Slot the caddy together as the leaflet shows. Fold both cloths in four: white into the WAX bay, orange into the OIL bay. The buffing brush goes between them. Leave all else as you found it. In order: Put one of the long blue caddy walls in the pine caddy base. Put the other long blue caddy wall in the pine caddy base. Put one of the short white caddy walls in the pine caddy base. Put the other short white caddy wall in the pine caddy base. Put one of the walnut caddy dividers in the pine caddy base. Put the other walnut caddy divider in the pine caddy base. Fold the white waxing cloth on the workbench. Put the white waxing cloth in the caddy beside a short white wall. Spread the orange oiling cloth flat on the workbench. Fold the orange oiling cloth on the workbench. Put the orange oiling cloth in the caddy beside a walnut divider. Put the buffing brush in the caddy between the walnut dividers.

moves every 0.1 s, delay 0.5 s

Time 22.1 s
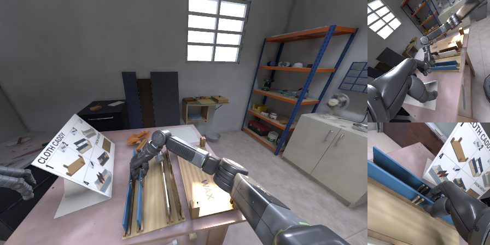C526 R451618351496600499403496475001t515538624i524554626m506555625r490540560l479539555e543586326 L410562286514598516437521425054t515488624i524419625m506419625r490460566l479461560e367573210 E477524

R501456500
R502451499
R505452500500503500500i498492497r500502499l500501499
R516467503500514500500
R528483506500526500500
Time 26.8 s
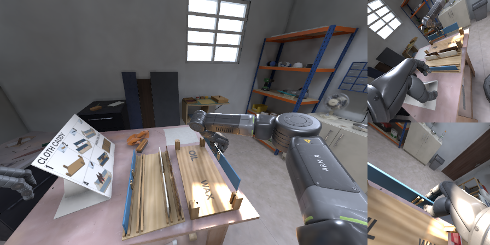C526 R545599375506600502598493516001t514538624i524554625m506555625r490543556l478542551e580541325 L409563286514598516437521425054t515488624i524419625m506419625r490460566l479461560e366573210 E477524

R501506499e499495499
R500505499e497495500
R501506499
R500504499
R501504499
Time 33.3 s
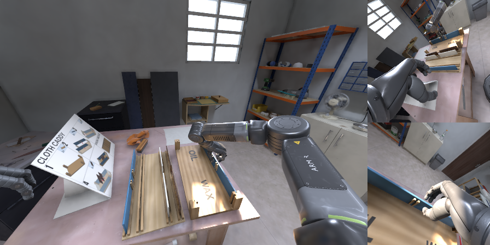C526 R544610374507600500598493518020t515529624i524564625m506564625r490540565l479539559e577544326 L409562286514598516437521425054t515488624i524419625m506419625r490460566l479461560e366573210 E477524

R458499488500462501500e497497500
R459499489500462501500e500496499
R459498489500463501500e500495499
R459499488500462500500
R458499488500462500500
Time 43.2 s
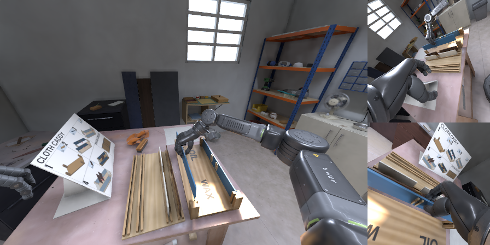C526 R501598367491600502401492491001t514538624i524553625m507555626r490543556l478542551e588553323 L409562286514598516437521425054t515488624i524419625m506419625r490460566l479461560e366573210 E477524

R501500499
R501503499
R501505499
R500506499
R500505499
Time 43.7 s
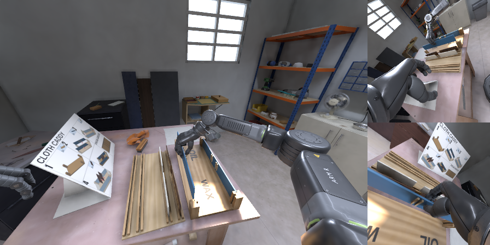C526 R501598367491600502401492492001t515538624i524553625m507555626r490543556l478542551e589554322 L409562286514598516437521425054t515488624i524419625m506419625r490460566l479461560e366573210 E477524

R501505499
R501503499
R501502499
hold
Rt504516494
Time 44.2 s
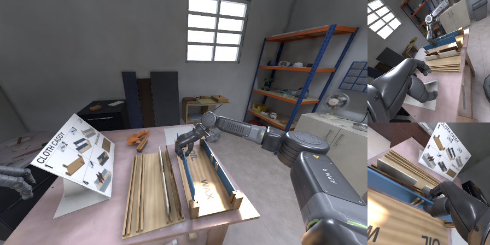C526 R501601367491600502401491492001t515538624i524553625m507555626r490543556l478542551e589555322 L409562286514598516437521425054t515488624i524419625m506419625r490460566l479461560e366573210 E477524

hold
R500499499501500500500t505524490i496488495m498488494l500500501
R500499499502500500500t506530486i495485493m498485492
R501499500503500500500t506530485m498485491
R501499501503500500500t507531485i498484492m499484491
R501500501i501484493
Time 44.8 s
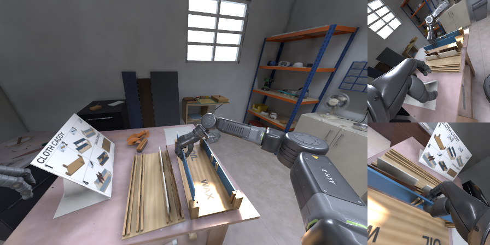C526 R501602367491600503401491492001t515538624i524553625m507555626r490543556l478542551e589555322 L409562286514598516437521425054t515488624i524419625m506419625r490460566l479461560e366573210 E477524

R500502501501500500500
R501504500
Rt505531485l500500499
R501501500
hold
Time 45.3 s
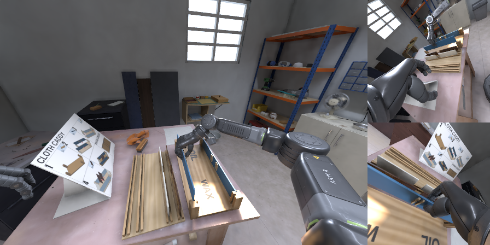C526 R501602367492599506401492491000t515538624i519553625m504554626r490543556l478542551e589555322 L409562286514598516437521425054t515488624i524419625m506419625r490460566l479461560e366573210 E477524

hold
R500506500501500499500t504532485i492485493m504484491
R499513499501500497500
R499520499i492484492
R499522499e496504502
R500524500m500485492
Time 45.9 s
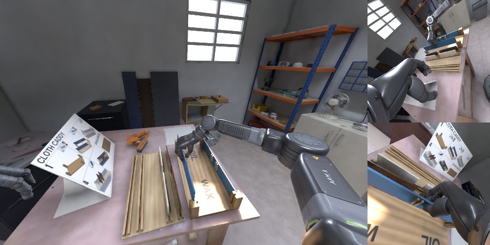C526 R501603367492599506401492491000t515537624i527551625m501554625r490543556l478542550e589556322 L409562286514598516437521425054t515488624i524419625m506419625r490460566l479461560e366573210 E477524

R500523500i499485493
R501520500
R501517500t503531485i497485493m497487494
R500509500i491484492
hold
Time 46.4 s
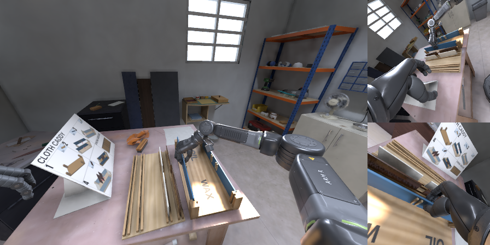C526 R500611367494600507401495490000t515538624i520552625m505554625r490543556l478542550e588558323 L409562286514598516437521425054t515488624i524419625m506419625r490460566l479461560e366574210 E477524

Ri497484493m501484491
hold
hold
R500500502i502486494
hold
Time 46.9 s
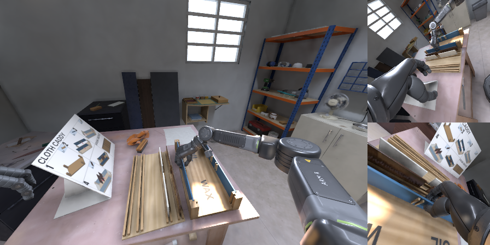C526 R500617368494600507401495491000t514538624i524552625m504554626r490543556l478542550e587560323 L409562287513598516437521425054t515488624i524419625m506419625r490460566l479461560e366574211 E477524

hold
hold
Rt503531486i500485493
hold
R501499499
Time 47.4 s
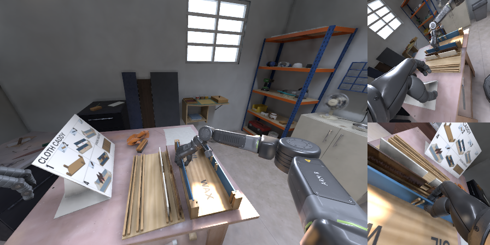C526 R500617367494600507401495490000t514538624i519552625m504554626r490543556l478542550e587560323 L409562286513598516437521425054t515488624i524419625m506419625r490460566l479461560e366574210 E477524

R501499499t503531485i494485492
hold
hold
hold
hold
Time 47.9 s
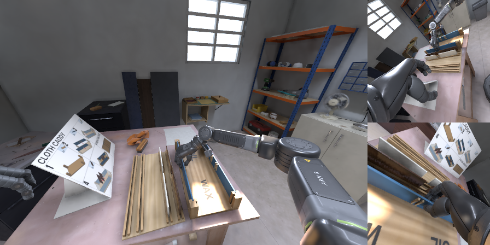C526 R500617368494600507401495491000t514538624i526551625m504554626r490543556l478542550e587560323 L409562286514598516437521425054t515488624i524419625m506419625r490460566l479461560e366573210 E477524

Ri494484492m501483490
hold
Rt502522491i497488495m501488493
Rt501507498i503495498m499496498
Rt501499500i505500500m497501500
Rt500499500i502501500m497501500
Rt500499500i501502500m498502500
Rt500498500i501502500m499502500
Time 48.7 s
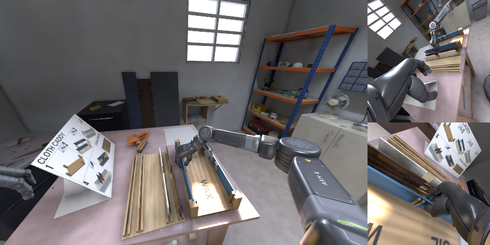C526 R500617367494600507401495491000t513538624i519552625m506554626r490543556l478542550e588560323 L409562286514598516437521425054t515488624i524419625m506419625r490460566l479461560e366573210 E477524

Rt501495500i501507500m500506500r500499502l500499501
Ri500506500m501505500l500499503
Rt501498500i499505500m502503499r500498506l501498506
Rr500499504l501500504
R500498499t501499500i499503500m501502500l501500502
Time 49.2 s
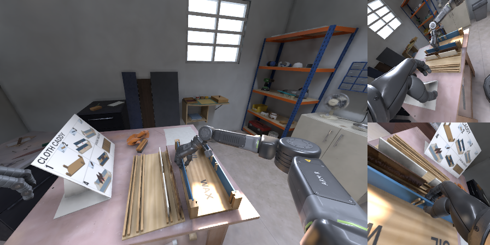C526 R500617367494600507401495491004t513535625i525554625m504556626r490543556l478542550e588560323 L409562286514598516437521425054t515488624i524419625m506419625r490460566l479461560e366573210 E477524

R501493499t501498500i499503500m501503500r500500502l500500502
R501485500
R500472500t500499500r500500502
R495464502500499500500r500500502l501500502
R479470509499497499500r500500502
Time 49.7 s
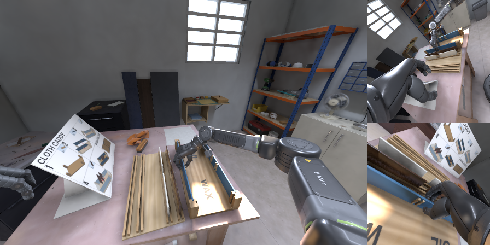C526 R500617367494600507401495491015t514531625i525561625m505561625r490541561l478540556e588560323 L409562286514598516437521425054t515488624i524419625m506419625r490460566l479461560e366573210 E477524

R464482517497495499500r500500502
R453493521496493499500l500499501e439497521
R451498523497493499500e432499518
R453499522498493499500e430501511
R458500520498494500500e429503505
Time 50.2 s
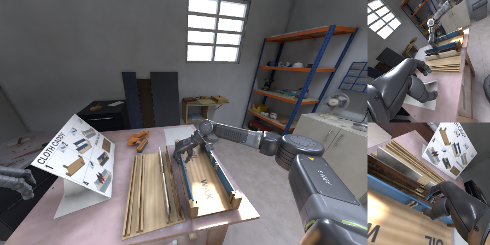C526 R500607368494600507401495490019t515530625i524564625m506564625r490541564l478540558e587557323 L409562286514598516437521425054t515488624i524419625m506419625r490460566l479461560e366573210 E477524

R471505513499496500500
R485510507500498500500
R497507503
R501502501
R502499500500500500500
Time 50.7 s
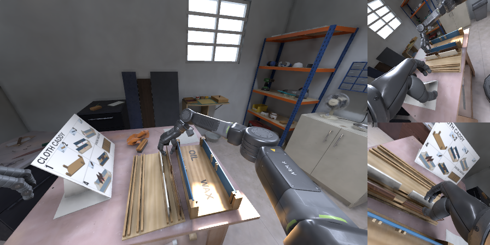C526 R478603378496600501402496479019t515529625i524564625m506564625r490541566l478539560e558556331 L409563286513598516437521425054t515488624i524419625m506419625r490460566l479461560e367573210 E477524

hold
hold
hold
hold
R502499500
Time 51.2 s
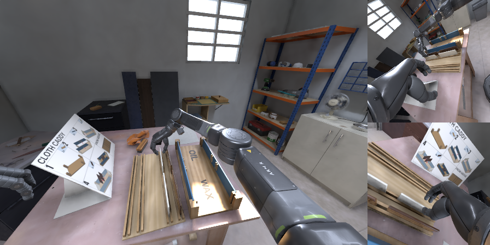C526 R470606382496600499403496475019t515529625i524564625m506564625r490541566l478539560e543558332 L410562286514598516437521425054t515488624i524419625m506419625r490460566l479461560e367573210 E477524

R502500500
R501506499
R501513499t500502500
R501519499t500501500i500499500m500499500
R502520499
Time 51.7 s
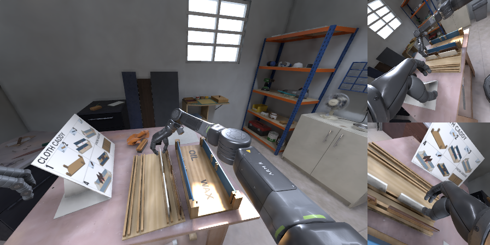C526 R470606382496600499403496475019t515529625i524564625m506564625r490541566l478539560e542558332 L409562286514598516437521425054t515488624i524419625m506419625r490460566l479461560e367573210 E477524

R501519499
R501515499
R501507499
R502501500
R502499500
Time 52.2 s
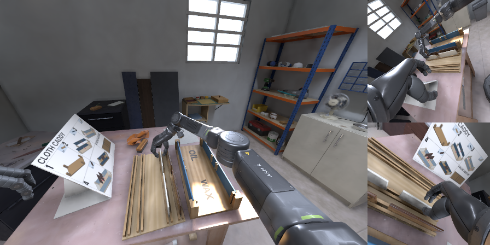C526 R470612382496600499403496475018t515531625i524563625m506564625r490541566l478539560e542561331 L409562286514598516437521425054t515488624i524419625m506419625r490460566l479461560e367573210 E477524

Rt500504500i500497500m500497500
Rt500505500i500496500m500495500
Rt500505500i500495500m500495500
Rt500505500i500495500m500495500
Rt500505500i500495500m500495500
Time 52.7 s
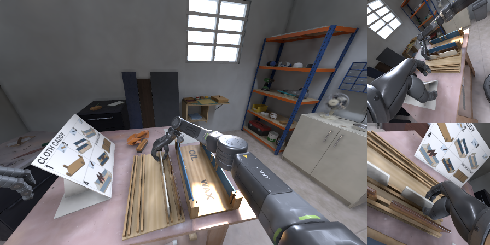C526 R470617382496600499403496475017t515531625i524563625m506563625r490541566l478539560e541564331 L409562286514598516437521425054t515488624i524419625m506419625r490460566l479461560e367573210 E477524

Rt500505500i500495500m500495500
Rt500500499m500499500
Rt500507497i499497499m500497498l501500499
Rt501514495i499496498m500495497r500500497l501500497
Rt502519493i498494497m499493496
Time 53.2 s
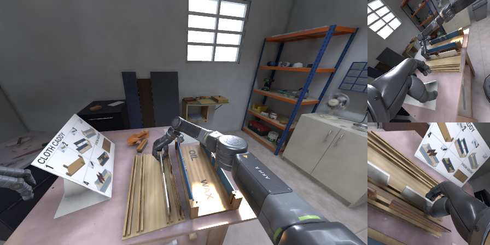C526 R470617382496600499403496475005t515537625i524557625m506557625r490541566l478539560e541564331 L409562286514598516437521425054t515488624i524419625m506419625r490460566l479461560e367573210 E477524

Rt502517494r500500497l501500497
Ri498492497r500500497l501500497
hold
Rr500500497l500500498
Rr500500497l500500498
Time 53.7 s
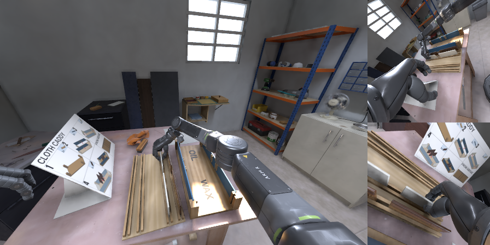C526 R470617382496600499403496475001t515538624i524555626m507555625r490541564l479539558e541564331 L409562286514598516437521425054t515488624i524419625m506419625r490460566l479461560e367573210 E477524

hold
Rr500501498l500501498
R501497499
R501488499
R501477499r499501499l500501499
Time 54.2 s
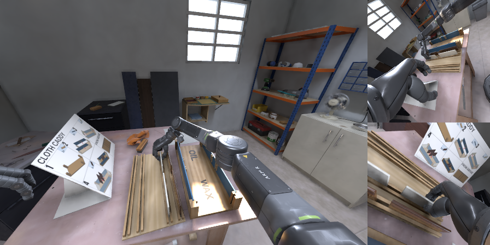C526 R470617382496600499403496475001t515539624i523555625m506555625r490540560l479539554e541564331 L409562286514598516437521425054t515488624i524419625m506419625r490460566l479461560e367573210 E477524

R501464500
R503456500500501500500e503476501
R507456504500506500500r500501499l500501500e510475500
R514465510500514500500e519480501
R523480519500523500500e530488500
R530492526500530501500e537492499
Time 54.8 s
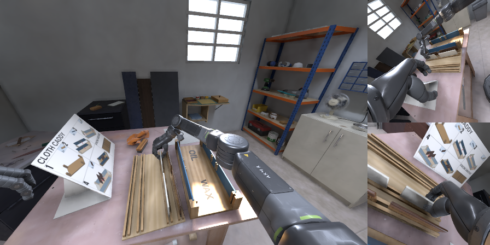C526 R470615382496600499403496475001t515539624i523555625m506555625r490541557l479540552e542562331 L409562286514598516437521425054t515488624i524419625m506419625r490460566l479461560e367573210 E477524

R534499529500534501500
R534498530500536501500
R533499528500535500500
R532499528500535500500
R532498528500535500500e514486496
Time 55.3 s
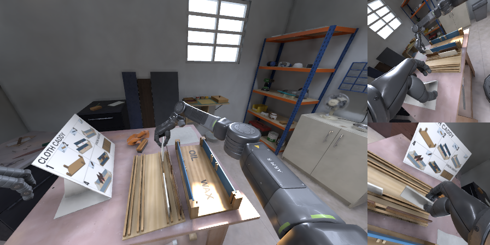C526 R475596386496600500400496493001t515539624i523555625m506555625r490543556l478542551e549552332 L409562286514598516437521425054t515488624i524419625m506419625r490460566l479461560e367573210 E477524

R533498529500535500500e507483497
R532498529501535500500e503486497
R532499528500535500500e497489498
R531499527500534500500
R528499525500531500500
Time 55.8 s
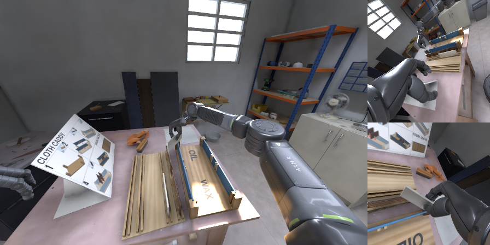C526 R491596401496600502414496551001t515539624i523555625m506555625r490543556l478542551e564548330 L409562286514598516437521425054t515488624i524419625m506419625r490460566l479461560e366573210 E477524

R520503518500522500500
R512507511500514500500
R506506504
R502501500501502499500
hold
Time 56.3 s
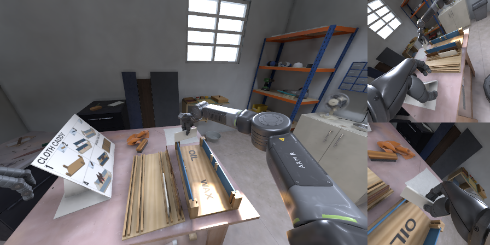C526 R507596416498600503460496591001t515539624i523555625m506555625r490543556l478542551e565542329 L409563286514598516437521425054t515488624i524419625m506419625r490460566l479461560e366573210 E477524

hold
Rt501515495
hold
hold
R501501498500500501500
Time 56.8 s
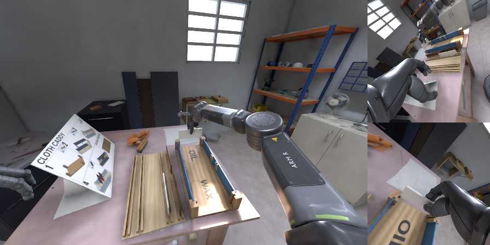C526 R513598422499600504482496598001t515539624i523555625m506555625r490543556l478542551e562543330 L409563286514598516437521425054t515488624i524419625m506419625r490460566l479461560e367573209 E477524

R501504497501499502500
R502507497501498502500
R502507498
R501507499500500501500
R500506499
R500505499
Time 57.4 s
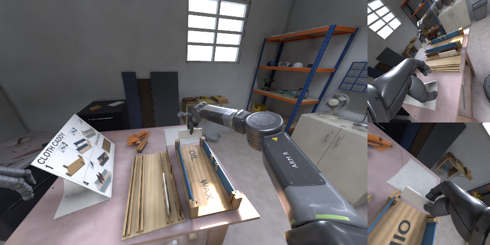C526 R513599421499600505482495598001t515539624i523555625m506555625r490543556l478542551e562543330 L409563286514598516437521425054t515488624i524419625m506419625r490460566l479461560e367573210 E477524

hold
hold
hold
hold
R501506499t502519493i498490496m500492496
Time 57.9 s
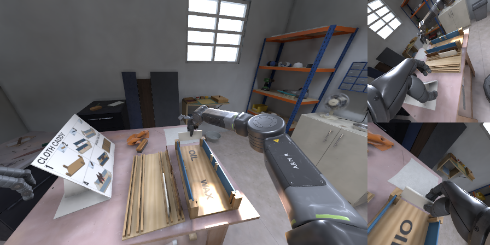C526 R513602421497600505480494598001t515539624i523555625m506555625r490543556l478542551e564544330 L409563286514598516437521425054t515488624i524419625m506419625r490460566l479461560e366573210 E477524

R501514500t503528487i497485493m500487493
R501521500t504529486e496508502
R499524499t504529486i497485493m498486493
R500525499500500499500i497485493
R500525499
R501521499
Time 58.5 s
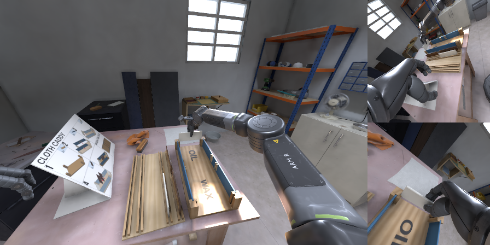C526 R513603421497600505480494598001t515539624i523555625m506555625r490543556l478542551e564545330 L409563286514598516437521425054t515488624i524419625m506419625r490460566l479461560e366573210 E477524

R501514500
R502508500
hold
hold
hold
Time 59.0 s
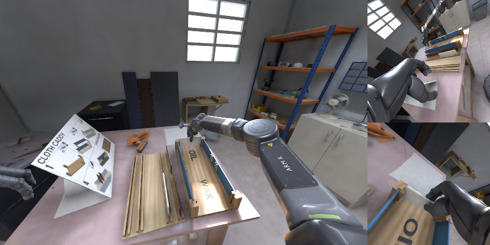C526 R513614421498600505481495598000t514540624i523554625m505555625r490543556l478542551e562550331 L409562286514598516437521425054t515488624i524419625m506419625r490460566l479461560e367573210 E477524

R501500501500500500500
hold
hold
hold
R501499500
hold
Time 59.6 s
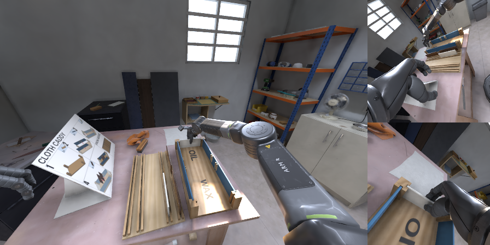C526 R513617422497600506481494598000t514539624i523554625m505554625r490543556l478542551e561551332 L409562286514598516437521425054t515488624i524419625m506419625r490460566l479461560e367573210 E477524

hold
hold
hold
R501499499
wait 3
Rt503519493i499491496m500492496
Rt500503499i500498499m500498499
Rt500499500i500501500m500501500
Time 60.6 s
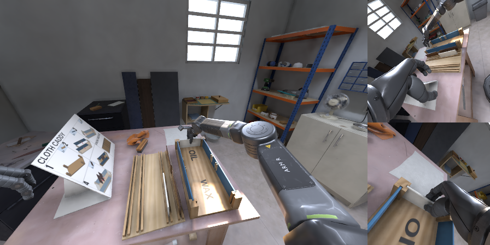C526 R513617421497600506480494598000t514539624i523554625m505554625r490543556l478542551e562551331 L409562286514598516437521425054t515488624i524419625m506419625r490460566l479461560e367573210 E477524

Rt500499500i499501500m500501500
Rt500499500i499502500m500502500
Rt500498500i500502500m500502500
Rt501495500i500505500m500505500r500499502l500499502
Ri501504500m501504500r500497503l501498503
Rt501497500r500498506l501498505
Rm501501500
R500497499t500497500i501503500m501503500r500500503
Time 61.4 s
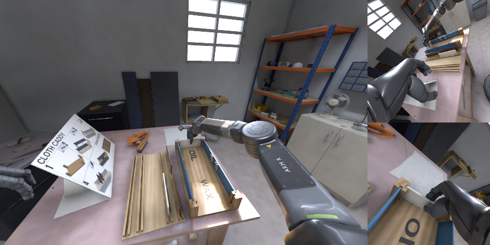C526 R513617421497600506481494598005t514536625i522557625m504557625r490543556l478542551e562551331 L409562286514598516437521425054t515488624i524419625m506419625r490460566l479461560e367573210 E477524

R501491499m501503500r500500502l500500502
R501482499499499500500r500500502
R501468497r500500502l500500502
R497464489500495500500r500500502
R491472472501486500500l500500502
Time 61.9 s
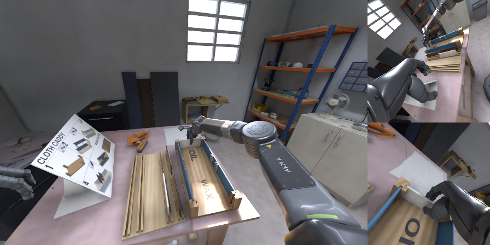C526 R513617421497600506481494598014t515532625i523561625m506561625r490540562l479539556e562551331 L409562286514598516437521425054t515488624i524419625m506419625r490460566l479461560e367573210 E477524

R487486457500477500500r500500501e533487490
R484494448500473500500
R483498447500472500500l501500500
R482501446500472500500
R482501446499472500500
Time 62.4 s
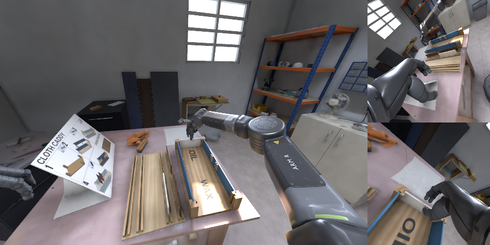C526 R512605418497600505476494597020t515529625i524564625m506564625r490540565l478539559e565546330 L409562286514598516437521425054t515488624i524419625m506419625r490460566l479461560e367573210 E477524

R481500445499471500500e516502493
R481500445499471500500
R482500445500471499500
R482499446500471500500
R482500447499471500500
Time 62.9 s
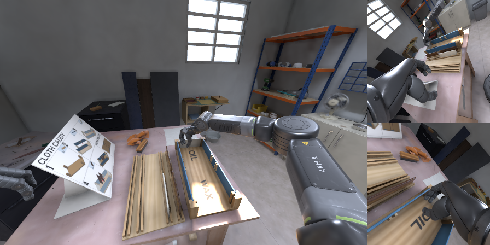C526 R503603393496600505434494575020t515529625i524564625m506564625r490540566l479539560e580543325 L409563287514598516437521425054t515488624i524419625m506419625r490460566l479461560e366574210 E477524

R481501446499471500500
R481501446499472500500e496502503
R482500446499472500500
R483499448500473499500
R485502456500477500500
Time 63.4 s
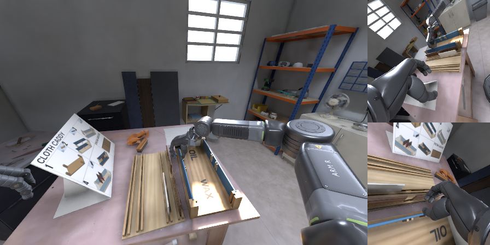C526 R494602366495600503406495534020t515529625i524564625m506564625r490540566l479539560e587545322 L409562286514598516437521425054t515488624i524419625m506419625r490460566l479461560e366573210 E477524

R490507471500484500500
R495510484499491500500
R499506493
hold
R501499500
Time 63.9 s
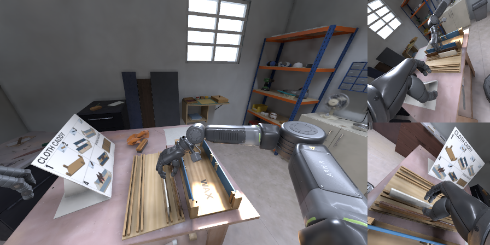C526 R484603340496600500401496486020t515529625i524564625m506564625r490540566l479539560e585547324 L409562286514598516437521425054t515488624i524419625m506419625r490460566l479461560e367573210 E477524

hold
hold
hold
hold
hold
R501500500
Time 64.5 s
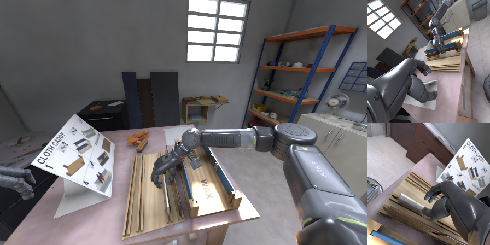C526 R482606333496600499403496475020t515529625i524564625m506564625r490540566l479539560e582549325 L409562286514598516437521425054t515488624i524419625m506419625r490460566l479461560e366573210 E477524

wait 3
R501505500
R501512500t501501500
R502519499i500499500m500499500
R501521499t500501500
R501519500e498506501
R501516500e498504501
R501508500
